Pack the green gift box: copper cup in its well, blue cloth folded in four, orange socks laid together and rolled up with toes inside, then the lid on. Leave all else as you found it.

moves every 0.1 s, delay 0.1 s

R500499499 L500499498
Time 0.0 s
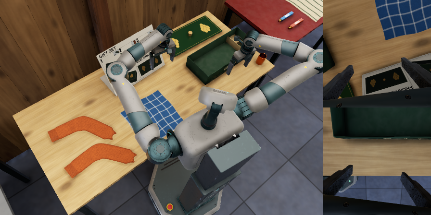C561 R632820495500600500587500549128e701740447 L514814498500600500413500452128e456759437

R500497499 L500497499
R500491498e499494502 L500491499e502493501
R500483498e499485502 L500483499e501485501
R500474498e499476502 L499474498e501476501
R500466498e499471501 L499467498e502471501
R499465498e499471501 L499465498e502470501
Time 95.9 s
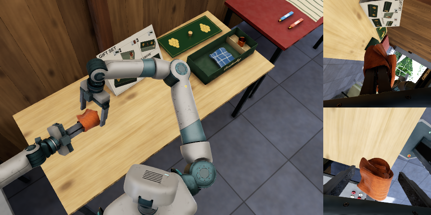C561 R432763378479594475576500435114e525725413 L429764375562533571472424559005e342715260

R495530491
R498518494
R500509496
R501503498
R501500499500500500460
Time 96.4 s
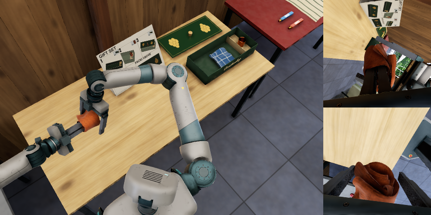C561 R429774375478594475576500435114e524732415 L429764375562533571472424559005e342715260

R501499500500500500460
R502499500500500500460
R502499500500500500490
R502499499500500500490
R502499499500500500490
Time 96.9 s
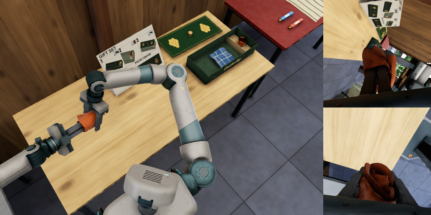C561 R429775375478594475576500435064e523732415 L429764375562533571472424559005e342715260

R502499499500500501490
R501499500500500501490
R501499500500500500490
R502499499500500500490
R502499499500500500490
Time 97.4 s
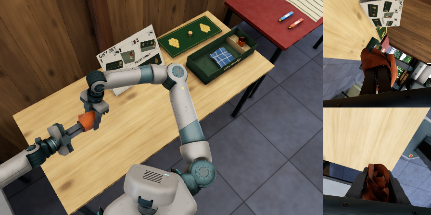C561 R429775375478594474576500435045e524732415 L429764375562533571472425559005e342715260

R502499498500500500490
R501499498500500500490
R501498498500500500490
R500498498500499500490
R500498498500499500490
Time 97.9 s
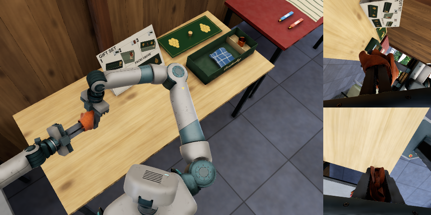C561 R430775376478594475575500434029e524732415 L429764375561533572472425559006e342715260

R500498498500499500490
R500498497500500501490
R500498497500500501490 L505500501501501501500
R500498497500500500490
R500498497500499500490
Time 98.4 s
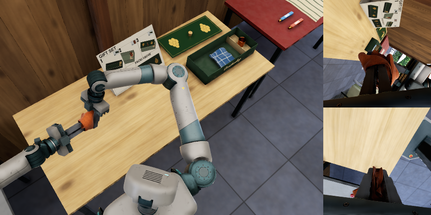C561 R430775376478594475575500434022e524732415 L428764375561533572472425559006e342715259

R499498497500499500490
hold
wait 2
L505499501500501500510
L505499501500501500507
R500499496499500500490
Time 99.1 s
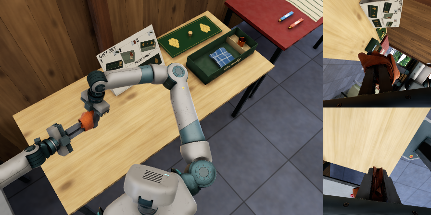C561 R430775376477594475576501434020e524732415 L429764374561534572472425559014e342715260

R503501500500500500490 L503498499
R507503506500500500490 L501497497
R514507515 L497495493
R521511524500500500491 L494494488
R526513530500500500492 L491492485
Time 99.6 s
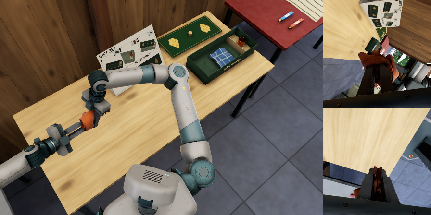C561 R431776377477594475576501435016e526733415 L428764374561533571472425559013e342714259

R528514531500500500492 L490492484e505490478
R525512528500500500492 L491493486e504493481
R520510523 L492495489e503495486
R514506515 L495496492e503495492
R508503508 Le502496497
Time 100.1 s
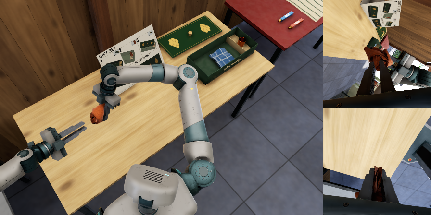C561 R441781388477594474576500435015e537739418 L424761369562533571472424559013e344710250

hold
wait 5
L501499500
hold
hold
L501499499
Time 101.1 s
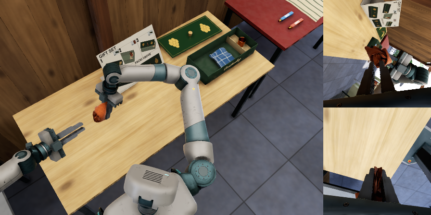C561 R442782390478594474576500435015e539739418 L423761368562533571472424559013e344709249

hold
hold
L501499499501500500487
hold
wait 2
L505499501
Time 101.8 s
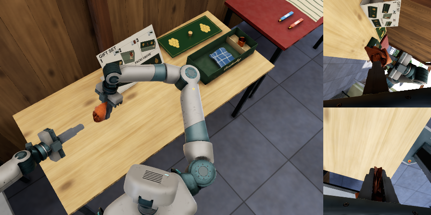C561 R442782390478594474576500435015e539739418 L423761368562533572472424559000e344710248

L514499505
L523500511
L526503517
L525506522
L521509524
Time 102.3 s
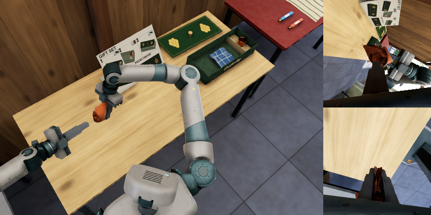C561 R442782390478594475576500435015e539739418 L429761371562533571472424559000e343712254

L518509524500500500500
L515509522
L513507518
hold
L503500502
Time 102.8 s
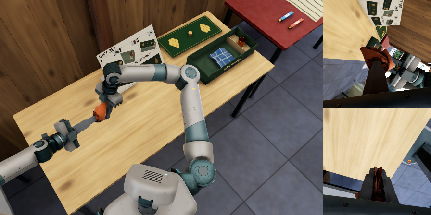C561 R442782390478594474576500435015e539739418 L435765380562533571473424559000e342718269

L492494489
L481489476
L472486466
L471486465
L480490475
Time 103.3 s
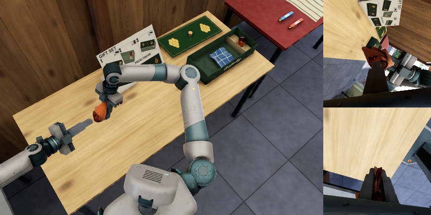C561 R442782390478594474576500435015e539739418 L429763374562533571472424559000e342715261

L490495487
L497498495
hold
hold
hold
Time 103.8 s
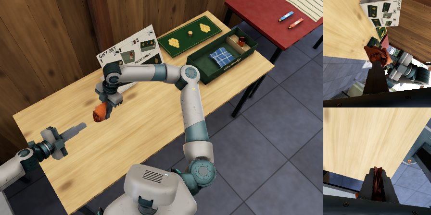C561 R442782391478594474576500435015e539739418 L425761370562533571472424559000e344710252

L502499499
hold
hold
hold
B500499500
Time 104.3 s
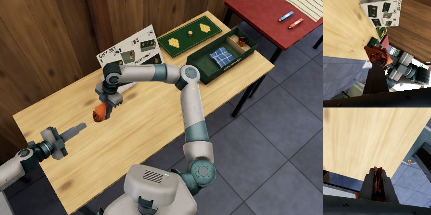C561 R442782390478594474576500435015e539739418 L425761369562533571472424559000e344710252

B501495501
B502489503
B503482505
B504476506
B506470507
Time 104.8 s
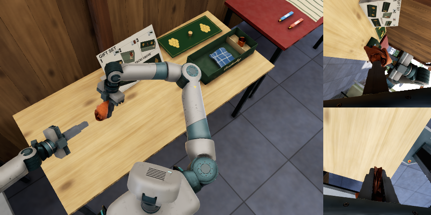C561 R445782393478594474576500435015e542739421 L428761372561533572472424559000e347710253

B507464509
B507459511
B508454512
B509449513
B510445514
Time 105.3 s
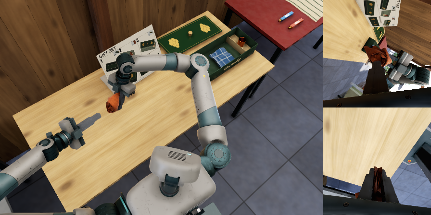C561 R458782405479594473579500438015e552739435 L441761383558533574469424558000e364710261

B511441515
B512438516
B513435517
B513432517
B513430517
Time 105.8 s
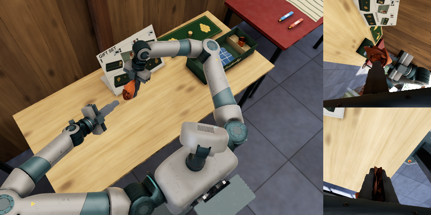C561 R476782424481594472582500443015e567739459 L460761401554533578466424556000e390710274

B513429518
B514428519
B514427519
B514428518
B513429518
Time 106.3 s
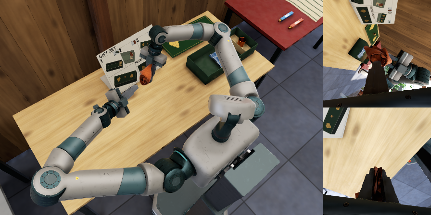C561 R495782447482594471586500449015e584739488 L482761423548533581462424553000e420710291

B513430518
B513432517
B512434517
B512437516
B511441515
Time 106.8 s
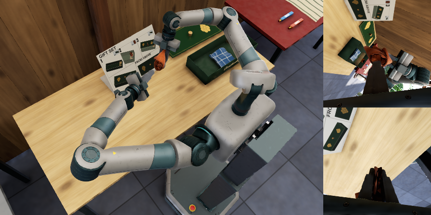C561 R512782470484594470589500455015e598739518 L501761446543533584459424551000e447710310

B510445514
B509449513
B509453512
B508459511
B507464509
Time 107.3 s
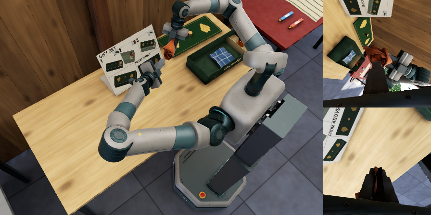C561 R524782489486594469591500459015e608739542 L514761464538533586457424549000e468710326

B505470507
B504475506
B503482505
B502488504
B501494502
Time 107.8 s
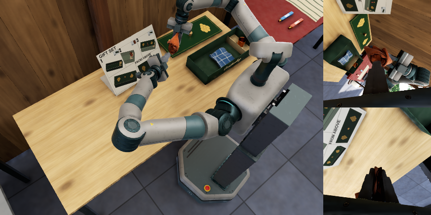C561 R530782498486594469592500461015e613739554 L520761473536533587455424548000e479710335

hold
hold
hold
hold
hold
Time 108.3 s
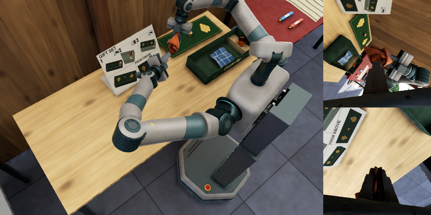C561 R530782498487594469592500461015e613739555 L520761473536533587455424547000e480710336

R513504507502495501500
R525509514505489502500
R541516524508481503500
R553521531510475504500
R561525536512472504500
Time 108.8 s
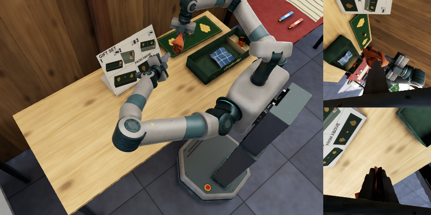C561 R538785503488595473596504473015e618741558 L520761473536533587455424547000e480710336

R565527538512470503500
R566527539512469502500
R566526539512468501500
R566526539512468500500e558511508
R566526538512468499500
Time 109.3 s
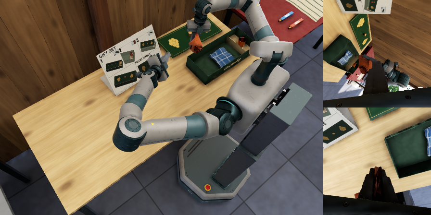C561 R563796518493599485598509515015e640747564 L520761473536533587455424547000e480710336

R566527538511468498500
R564526537511469498500
R555522532509473497500
R543516525507479497500
R526509515504486498500
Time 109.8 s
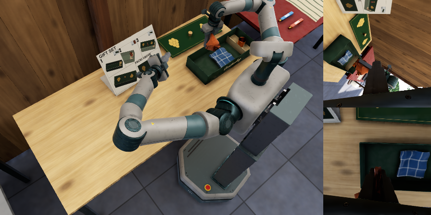C561 R587806532499600497584503553014e665752564 L520761474536533587455424547000e480710336

R513504507
hold
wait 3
R501499499
hold
R500499498
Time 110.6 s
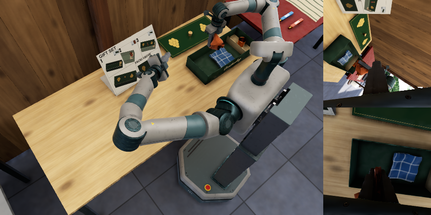C561 R592808535500600499579500561014e671753563 L520761474536533587455424547000e480710336

R499499498
hold
hold
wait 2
R501509499
R501521499
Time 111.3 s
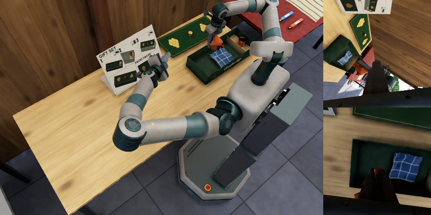C561 R591808535500600499580500561014e670753563 L520761474536533587455424547000e480710336

R501537499
R501549499501500500500
R501557499e502524499
R500559498
R496559495
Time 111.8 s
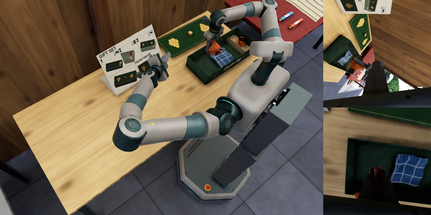C561 R591822534501600500580500560014e671760563 L520761474536533587455424547000e480710336

R490557490
R481552484501499501500
R475546479
R475536478
R479527481500499501500
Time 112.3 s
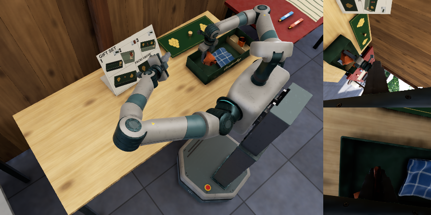C561 R586844531500600500580499561014e664771563 L520761474536533587455424547000e480710336

R487516488497500505500
R494510494493500509500
R500507498488500515500
R502506500485499519500e558499494
R503506501483499522500
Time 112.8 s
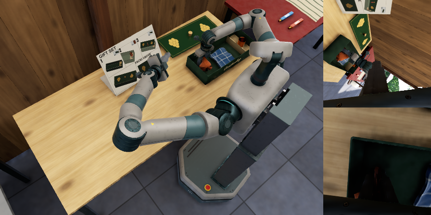C561 R581852526493600495579509560014e664776562 L520761473536533587455424547000e480710336

R503505502482500523500
R502504502485500521500
R501503502488500517500
R501501501493500511500
R500500501
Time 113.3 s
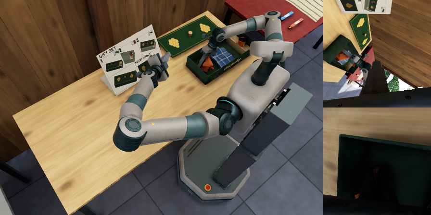C561 R582855526466591474572542555014e686776557 L520761474536533587455424547000e480710336

hold
hold
hold
hold
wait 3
R501499499500500500531
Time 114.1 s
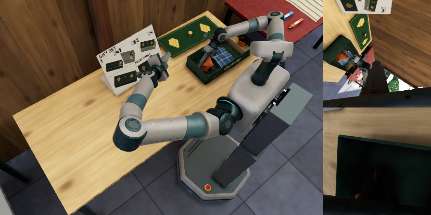C561 R582855527462588472570547554014e689776556 L520761474536533587455424547000e480710336

hold
hold
hold
R505494503
R514486510
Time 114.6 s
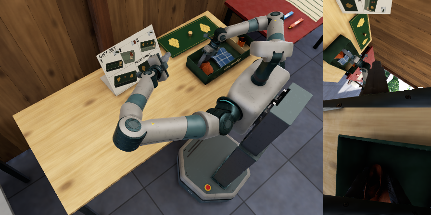C561 R582855527462588472570547554045e689776556 L520761474536533587455424547000e480710336

R523478517
R529474521
R528469519
R522464513501500499500
R523455508504500495503
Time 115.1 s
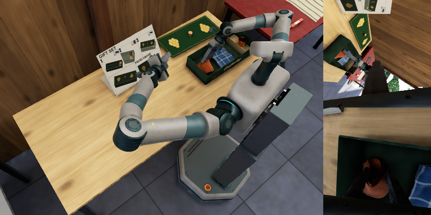C561 R591846533462588472570547554045e698769554 L520761474536533587455424547000e480710336

R529444506508500490500
R540436505512500485506
R549432505514500482500
R554431506515500480505
R557431507516500479500
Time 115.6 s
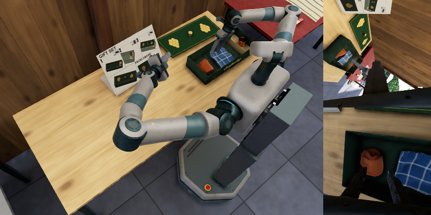C561 R604824536476596483576529559059e705760552 L520761474536533587455424547000e480710336

R553438506515500481500
R544448505512500484500e495482503 Le500500502
R531464503508500488500
R518479502
R509490500502500496500
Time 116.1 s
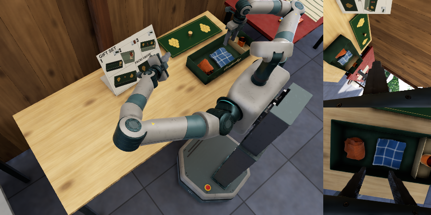C561 R622803538498600499579502561059e706753552 L520761474536533587455424547000e480710336

hold
hold
hold
R492505509
R483512521
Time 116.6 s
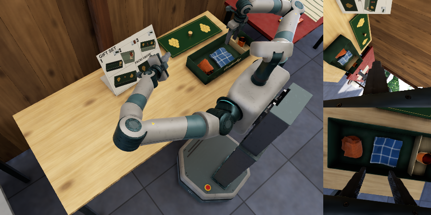C561 R623801538500600500579500561059e705752552 L520761474536533587455424547000e480710336

R470522536500501500500
R461529548
R456533554
R454535558501501500500
R453536559501501501500e455513514
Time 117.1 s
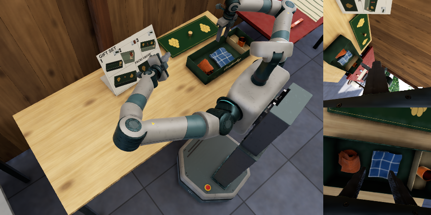C561 R610811554501600499580500560059e696755556 L520761474536533587455424547000e480710336

R453536559
R453536560501501501500
R453536560502502501500
R452536560
R452536559
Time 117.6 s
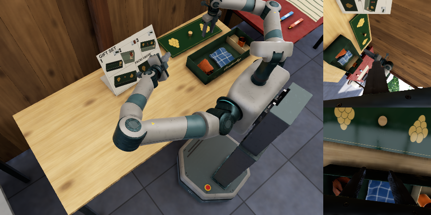C561 R592825578500600499581501559059e678761562 L520761474536533587455424547000e480710336

R452536560502501500500
R454535558e431513501
R461530549502501500500
R470522538
R481512523502501501500
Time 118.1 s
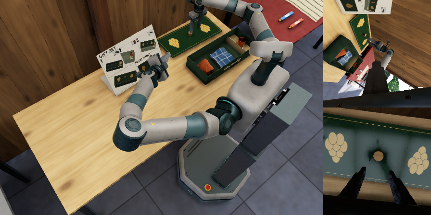C561 R575839600501600499582500558059e653767564 L520761474536533587455424547000e480710336

R491505512
R497501505
hold
hold
hold
hold
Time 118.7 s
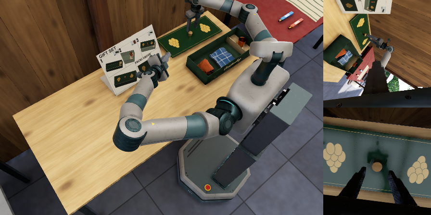C561 R571842605500600500582500557059e646769563 L520761474536533587455424547000e480710336

hold
R498512500
R497526501
R496539501
R497541501500499500500
R499531500
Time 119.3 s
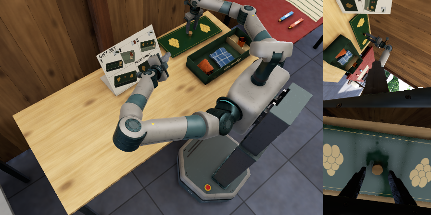C561 R570848605500600500582500557059e644772562 L520761473536533587455424547000e480710336

hold
hold
R500500499500500501460
R500499499500500500460
R501499499500500500460
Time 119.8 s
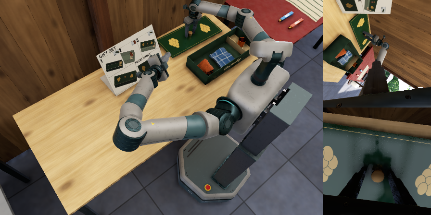C561 R570856606500600500582500558055e642776561 L520761474536533587455424547000e480710336

R501499499500500500469
hold
hold
R501487499
R501472499
R501452499
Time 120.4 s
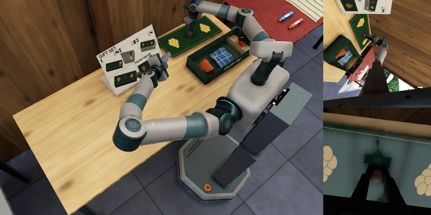C561 R570855606500600500582500558030e642776561 L520761474536533587455424547000e480710336

R504438497e506471506
R511431492e514468507
R518431487500499500500e524468506
R530441477e537476505
R540452468e548481503
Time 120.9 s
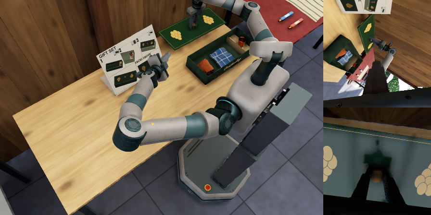C561 R573831603500600501581500558030e648765564 L520761474536533587455424547000e480710336

R548467459499499500500e557488500
R552479452e560492497
R552489447
R552495444
R552499443499499499500
